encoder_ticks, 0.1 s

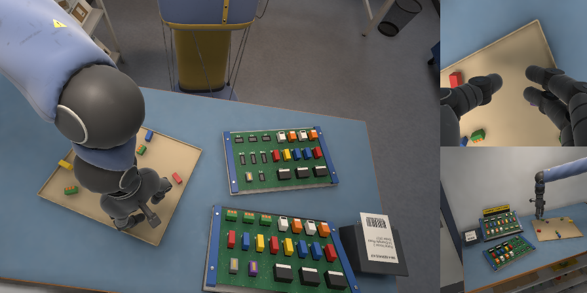R joints 119 29 -126 89 -69 24 -155, 866 -228 94, 1 -1 -100, 53 -85 1, 27, tips 0 -26 176, 15 24 178, -15 24 178. Torso joints 592. Camera 986 -112 657, -42 13 -90, 12 99 9
3396,2378,614,3064,1262,2319,282,27,0,-26,176,15,24,178,-15,24,178,592

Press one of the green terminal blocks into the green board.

3381,2400,601,3034,1264,2311,282,28,0,-26,177,15,24,178,-15,25,178,592
